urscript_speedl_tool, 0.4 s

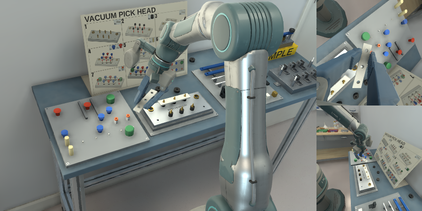R 15 730 811, -36 92 -17, -85 -24 47, 21. Camera 824, 7 67 74, 99 -11 0

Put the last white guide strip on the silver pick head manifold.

speedl(in_tool([-0.143, -0.151, -0.079, -0.28, -0.22, 0.84]), a=5)
rq_move(207)
